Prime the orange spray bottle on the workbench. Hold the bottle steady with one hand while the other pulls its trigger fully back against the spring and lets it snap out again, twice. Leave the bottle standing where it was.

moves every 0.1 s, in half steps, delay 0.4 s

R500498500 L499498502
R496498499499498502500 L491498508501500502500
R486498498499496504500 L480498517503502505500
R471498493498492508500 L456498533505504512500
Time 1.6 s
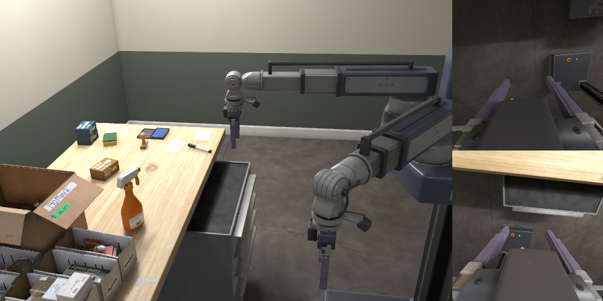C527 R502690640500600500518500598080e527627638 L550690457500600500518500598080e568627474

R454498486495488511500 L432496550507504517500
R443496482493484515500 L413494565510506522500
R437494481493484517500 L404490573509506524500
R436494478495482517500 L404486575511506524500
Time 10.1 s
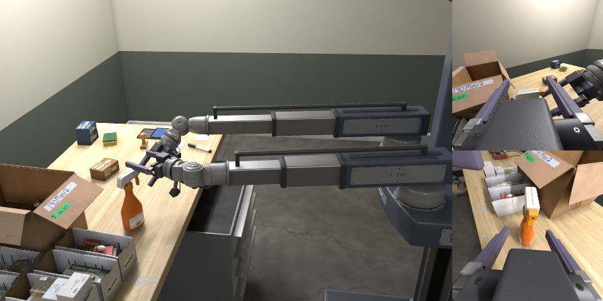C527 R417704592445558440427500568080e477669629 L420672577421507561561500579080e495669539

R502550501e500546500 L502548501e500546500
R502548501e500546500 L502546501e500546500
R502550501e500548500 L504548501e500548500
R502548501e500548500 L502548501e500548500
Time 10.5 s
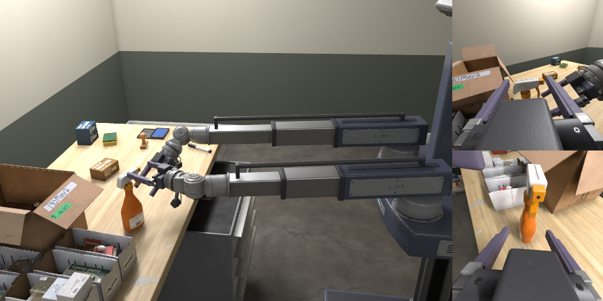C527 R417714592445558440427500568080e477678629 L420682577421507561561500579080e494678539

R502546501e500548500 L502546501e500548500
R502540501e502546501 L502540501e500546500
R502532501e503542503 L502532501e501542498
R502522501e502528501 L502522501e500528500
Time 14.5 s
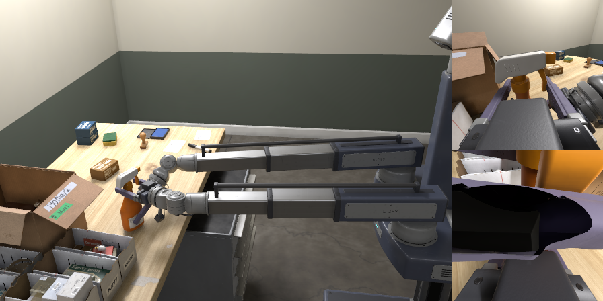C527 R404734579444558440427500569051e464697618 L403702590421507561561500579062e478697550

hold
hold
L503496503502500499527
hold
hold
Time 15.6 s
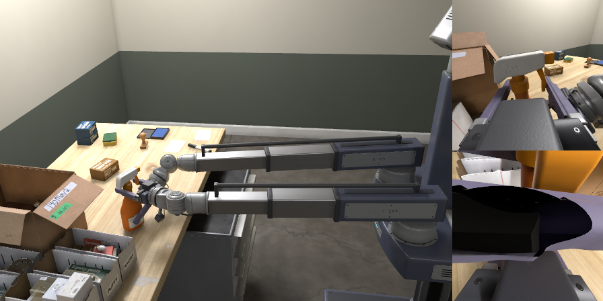C527 R404734579444557440427500569051e465697618 L403702590421507561561500579078e478697550

L504496499500500500460
L502496501500500500460
L502496501
L502496501500500500466
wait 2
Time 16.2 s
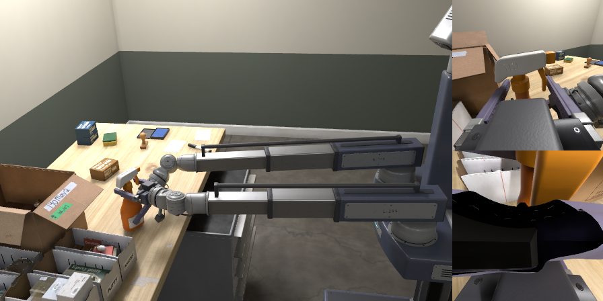C527 R404734579444557440427500569051e465697618 L403702589421507561561500579074e478697550

hold
hold
hold
hold
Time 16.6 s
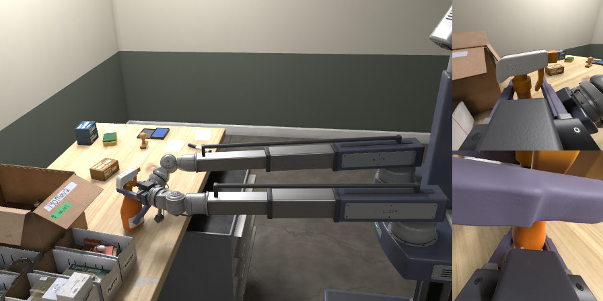C527 R404734580444557440427500569051e465697618 L403702589421507560561501580051e477697550

hold
L505494504502500501530
hold
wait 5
L502498501500500500500
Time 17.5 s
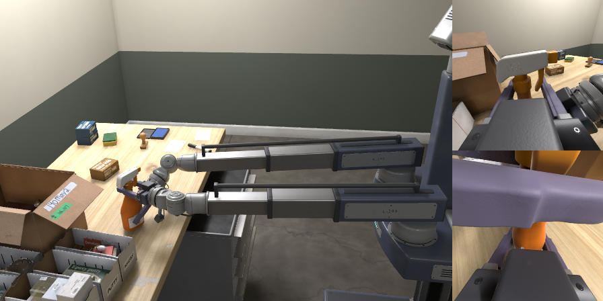C527 R404734579444557440427500569051e465697618 L403702590421507561561500579069e478697550

R502496501500500500529 L504498499
L510496495
L519496487
L529496480
L540496473
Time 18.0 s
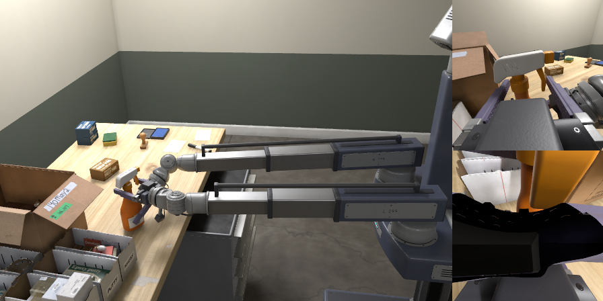C527 R404734579444557440427500569051e465697618 L403702589421507560561500580080e478697550

L548496467
R505498504 L551496463
R514498510 L552496461
R524496524 L549498465
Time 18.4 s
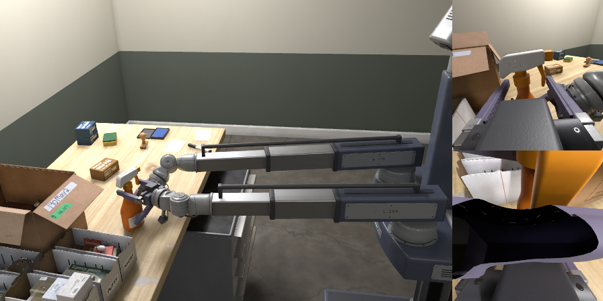C527 R404734579444557440427500569080e465697618 L409702585421507560561500580080e483697547

R538496539 L543498469
R548496548 L535496473
R551496551 L529496480
R547496546 L523496486
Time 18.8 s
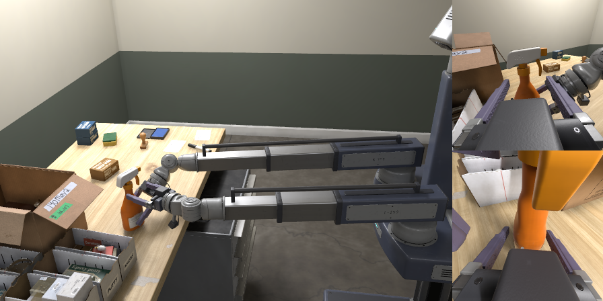C527 R406734582444558440427500569080e467697620 L418702578421507561561500579080e493697540

R538498539 L516498490
R529498528 L508498494
R518498516
R510498509
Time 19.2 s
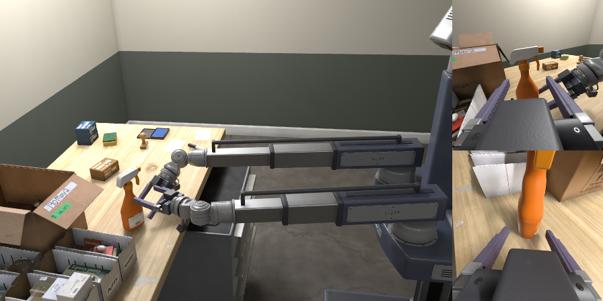C527 R416734591444557440427500569080e476697628 L424702573421507560561500580080e499697536

R505498506
hold
hold
hold
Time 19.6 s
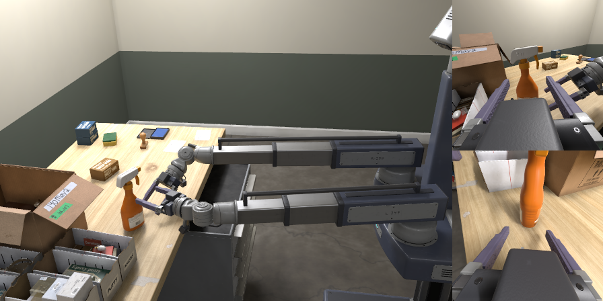C527 R420734595444558440427500569080e480697632 L425702573421507560561500580080e499697536

hold
R502496501
hold
hold
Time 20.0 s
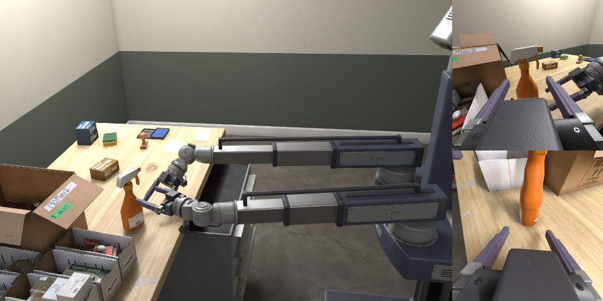C527 R420734596444558440427500569080e480697632 L425702573421507561561500579080e499697536

hold
hold
hold
hold
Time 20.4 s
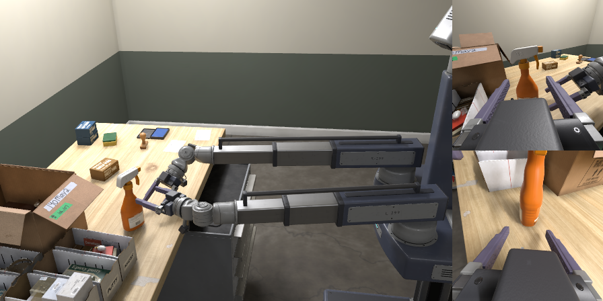C527 R420734596444557440427500569080e480697632 L425702573421507561561500579080e499697536

done
